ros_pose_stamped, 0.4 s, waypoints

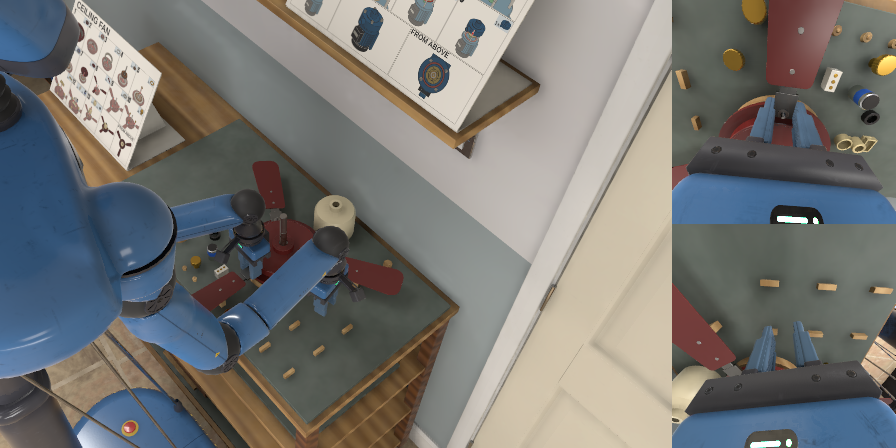R 510 -169 887, 0 0 -100, -97 -25 0, 28. L 444 23 875, 0 0 -100, 0 100 0, 27. Base. Camera -131 -797 2284, 45 44 -78, 75 -66 6
right_pose: {position: {x: 0.5098, y: -0.1694, z: 0.8867}, orientation: {x: 0.791, y: -0.612, z: 0.001, w: 0.002}}
right_gripper: {position: 0.0277}
left_pose: {position: {x: 0.4443, y: 0.0234, z: 0.8750}, orientation: {x: -0.002, y: -1.000, z: 0.002, w: 0.002}}
left_gripper: {position: 0.0275}
base: {forward: 0.0000, left: 0.0000, turn_left: 0.000}

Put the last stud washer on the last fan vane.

right_pose: {position: {x: 0.5100, y: -0.1698, z: 0.8864}, orientation: {x: 0.793, y: -0.610, z: -0.002, w: 0.000}}
left_pose: {position: {x: 0.4434, y: 0.0251, z: 0.8863}, orientation: {x: -0.002, y: -1.000, z: 0.001, w: -0.001}}
left_gripper: {position: 0.0282}
base: {forward: 0.0001, left: -0.0001, turn_left: -0.001}
